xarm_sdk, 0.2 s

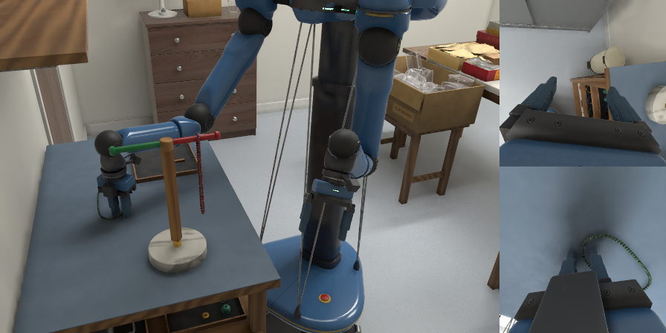R 658 -255 12, 0 0 -100, 37 -93 0, 28. L 450 297 85, 49 10 -87, 61 -75 25, 94. Base. Camera 1244 710 777, -67 -55 -50, -63 78 0
right.set_servo_cartesian([658.3, -255.5, 12.0, -180.0, 0.1, 21.4])
right.set_gripper_position(257)
left.set_servo_cartesian([449.7, 296.6, 85.5, 163.6, -25.5, 46.2])
left.set_gripper_position(847)
base.move(0.0, 0.0, 0.0)

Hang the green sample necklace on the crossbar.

right.set_servo_cartesian([658.5, -255.5, 11.7, -180.0, 0.1, 21.5])
right.set_gripper_position(4)
left.set_servo_cartesian([449.8, 296.5, 85.4, 163.6, -25.5, 46.2])
base.move(0.2, 0.0, 0.0)
